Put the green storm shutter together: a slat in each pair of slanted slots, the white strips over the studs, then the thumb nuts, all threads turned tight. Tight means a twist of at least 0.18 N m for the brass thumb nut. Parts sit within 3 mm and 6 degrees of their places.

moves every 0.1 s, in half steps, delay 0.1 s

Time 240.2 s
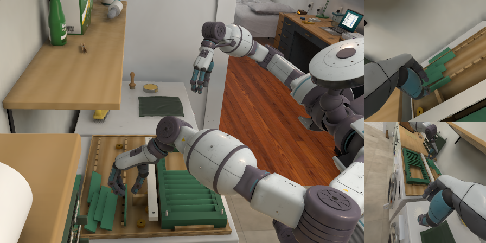C529 R533658621500600500452500412056t521519653i534596654m509596655e626648707 L472683471492600499599508511016t521460653i529424655m505424655e588635395

L495524495
L500508498
L502500500
hold
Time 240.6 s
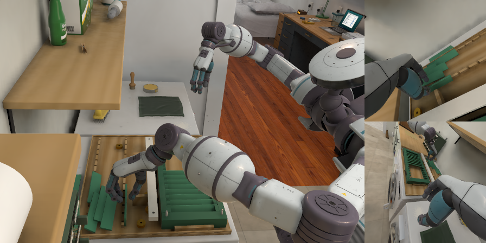C529 R533658621500600500452500412056t521519653i534596654m509596655e626648707 L471687470492600499599508513016t521460653i529424655m505424655e588638395

hold
hold
L500510500
L502520500498502500500e500500500
L502530500
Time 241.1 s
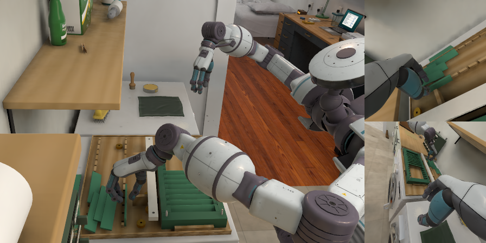C529 R533658621500600500452500412056t521519653i534596654m509596655e626648707 L471688470492600499599508512016t521460653i529424655m505424655e588638395

L500530500
L500522500
L500506500
hold
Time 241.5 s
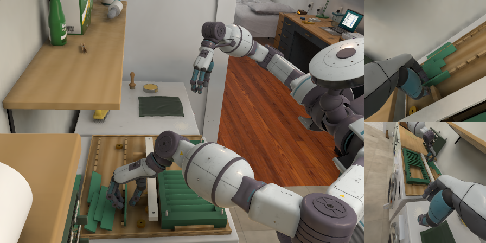C529 R533658621500600500452500412056t521519653i534596654m509596655e626648707 L471694470492600499599508512016t521460653i529424655m505424655e587640395

hold
Lt500498500i501502500m500502500
Lt500494500i501505500m500506500
Li500505500
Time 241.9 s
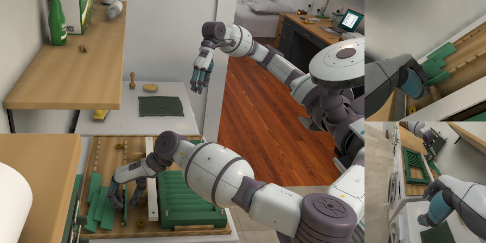C529 R533658621500600500452500412056t521519653i534596654m509596655e626648707 L471694470492600499599508512015t521460653i530424655m505424655e588640395

Lt500495500i500506500m500506500
Lt500495500i500506500m500506500
Lt500495500i500506500m500506500
Lt500495499i500503499m501502499
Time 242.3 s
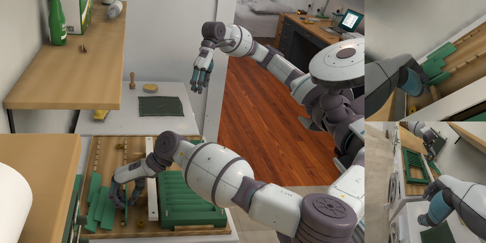C529 R533658621500600500452500412056t521519653i534596654m509596655e626648707 L471694470492600499599508512004t521455654i530430655m505431655e588640395

Lt502485494i499508496m501504497
Lt503476490i499513493m501506495
Lt503475489i499515493m500508495
Lt503476491i499516494m500509496
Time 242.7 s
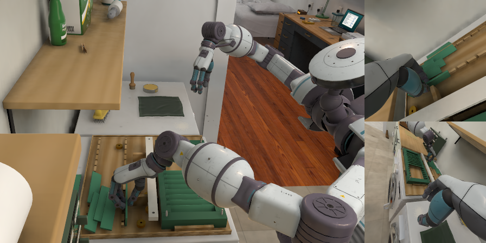C529 R533658621500600500452500412056t521519653i534596654m509596655e626648707 L471694470492600499599508512001t522453653i530432655m506431655e588640395

hold
L500496500
L500474500i500516493
L500446500
